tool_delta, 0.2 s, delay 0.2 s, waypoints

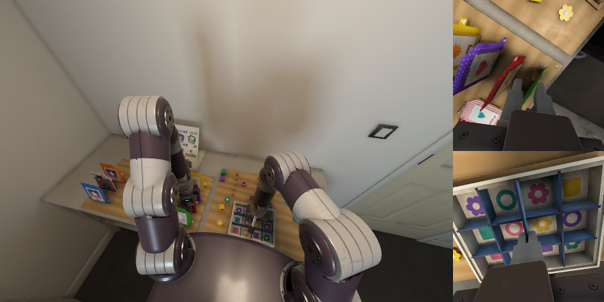R 136 809 258, 0 100 0, 97 0 -22, 2. L -166 689 308, 0 100 1, 15 1 -99, 20. Base. Camera 1708, 0 74 67, 100 0 0

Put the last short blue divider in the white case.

R500500503500500499498 L500500500500500500500 B500501500
